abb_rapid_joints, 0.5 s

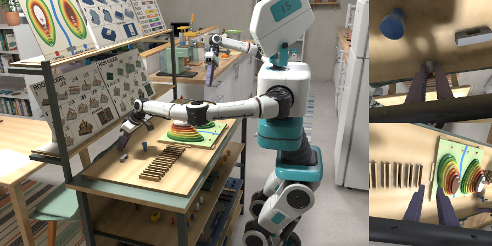R joints 115 66 -96 92 126 -90 -145, 454 -279 1072, 3 49 -87, 6 87 49, 26. L joints 88 27 -93 52 -103 56 26, 751 250 896, 53 -3 -85, 6 100 0, 17. Torso joints 326. Base. Camera 8 1482 1574, 30 -88 -38, -95 -31 -4
T_ROB_R: MoveAbsJ [115.0,66.3,-96.0,92.0,125.7,-90.4,-145.3], vmax, fine, tool0;
T_ROB_R: g_MoveTo 26.0;
T_ROB_L: MoveAbsJ [87.6,27.1,-92.7,51.9,-102.8,56.5,25.9], vmax, fine, tool0;
T_ROB_L: g_MoveTo 16.7;
Set_torso [325.8];
Set_base [0.0,0.0,0.0];

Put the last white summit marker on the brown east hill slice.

T_ROB_R: MoveAbsJ [113.1,61.2,-98.4,82.7,112.6,-89.0,-145.7], vmax, fine, tool0;
T_ROB_L: MoveAbsJ [92.4,30.1,-95.7,70.6,-107.8,61.9,42.9], vmax, fine, tool0;
T_ROB_L: g_MoveTo 0.0;
Set_base [0.1,0.0,0.0];
